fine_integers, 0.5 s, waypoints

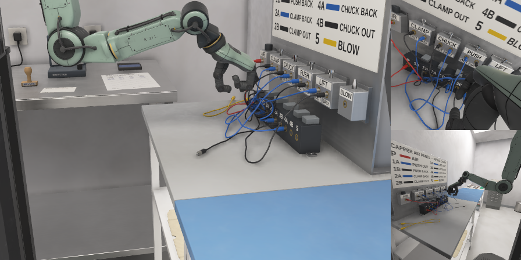R 568 -35 143, 2 21 -98, 100 -4 1, 10, tips 22 36 129, 23 78 131, 8 52 89, -14 48 80. Base. Camera 219 -1326 477, 17 93 -32, 98 -18 -1
56847,-3529,14348,-21547,-20696,-2419,997,2188,3595,12880,2319,7775,13102,820,5231,8931,-1387,4806,7951,0,0,0

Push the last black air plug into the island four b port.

54708,-6297,13615,-16170,-24972,-611,986,2137,3680,12883,2310,7831,13125,819,5200,8883,-1390,4873,7876,-2,0,-4
